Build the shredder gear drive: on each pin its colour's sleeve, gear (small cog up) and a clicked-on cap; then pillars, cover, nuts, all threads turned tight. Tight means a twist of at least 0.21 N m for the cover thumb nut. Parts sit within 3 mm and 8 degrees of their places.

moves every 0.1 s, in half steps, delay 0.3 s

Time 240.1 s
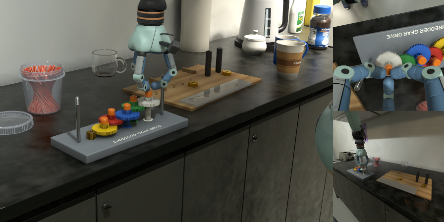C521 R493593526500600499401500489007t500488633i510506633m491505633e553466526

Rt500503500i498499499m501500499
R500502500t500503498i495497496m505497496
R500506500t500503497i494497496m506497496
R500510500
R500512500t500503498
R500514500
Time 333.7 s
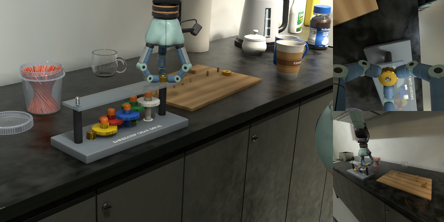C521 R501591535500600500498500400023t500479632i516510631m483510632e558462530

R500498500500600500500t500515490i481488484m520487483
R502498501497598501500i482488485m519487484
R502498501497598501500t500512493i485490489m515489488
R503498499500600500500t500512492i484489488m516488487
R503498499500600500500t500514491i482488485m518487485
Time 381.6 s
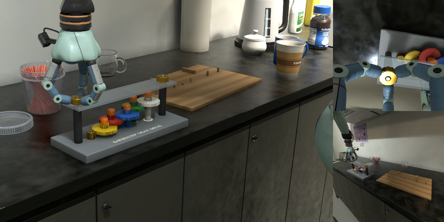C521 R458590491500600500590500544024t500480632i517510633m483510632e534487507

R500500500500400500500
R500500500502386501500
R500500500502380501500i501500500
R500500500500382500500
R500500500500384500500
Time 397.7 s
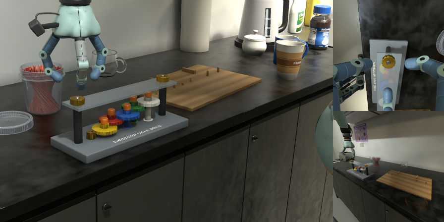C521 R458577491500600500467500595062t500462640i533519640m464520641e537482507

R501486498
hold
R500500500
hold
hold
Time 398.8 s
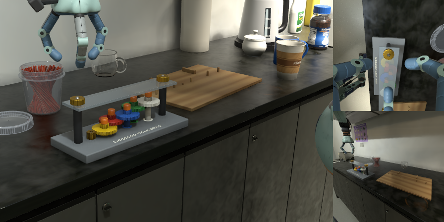C521 R459568491500600500467500595060t500462640i533519640m467519639e540478508

done
